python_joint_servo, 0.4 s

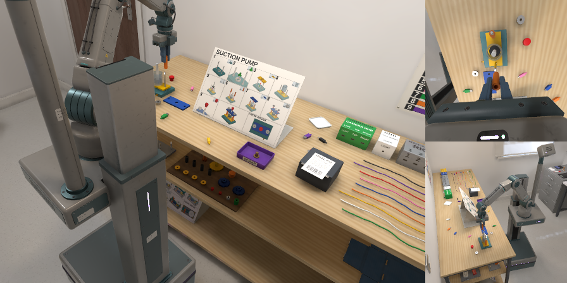R joints 64 30 -5 89 3 61 -75, 272 -500 182, 0 1 -100, 10 -99 -1, 16. Torso joints 503. Base. Camera -739 370 751, 49 -62 -62, -75 -66 7
arm.servo_j([1.112, 0.523, -0.083, 1.561, 0.048, 1.070, -1.312])
arm.gripper.move(0.016)
torso.move(0.503)
base.move(0.000, 0.000, 0.000)

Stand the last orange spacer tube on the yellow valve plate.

arm.servo_j([1.103, 0.537, -0.080, 1.577, 0.050, 1.043, -1.302])
arm.gripper.move(0.000)
base.move(0.000, 0.000, -0.001)
